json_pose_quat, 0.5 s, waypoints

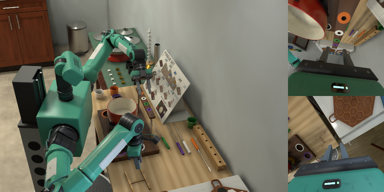R 433 -376 272, 14 -1 -99, -8 -100 0, 26. L 439 150 261, 23 -67 -70, 95 32 0, 44. Base. Camera 478 -1348 1309, -2 81 -58, 100 4 2
{"right": {"position": [0.433, -0.376, 0.272], "rotation": [0.003, 0.997, -0.040, 0.068], "gripper": 0.026}, "left": {"position": [0.439, 0.150, 0.261], "rotation": [0.314, 0.540, 0.749, -0.223], "gripper": 0.044}, "base": [0.000, 0.000, 0.000]}

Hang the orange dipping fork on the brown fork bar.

{"right": {"position": [0.433, -0.376, 0.390]}, "left": {"position": [0.440, 0.149, 0.378], "rotation": [0.314, 0.540, 0.749, -0.222]}}
